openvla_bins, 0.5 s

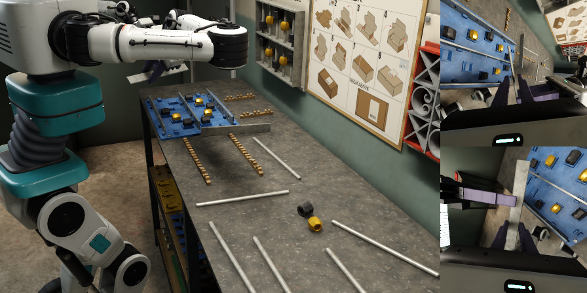R -224 -228 1362, -46 42 78, 49 86 -17, 29. L -187 -255 1411, 53 81 -26, 40 -51 -76, 24. Base. Camera 552, -2 -90 -43

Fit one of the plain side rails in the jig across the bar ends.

128 128 128 128 128 128 1 128 128 128 128 128 128 0 128 128 128
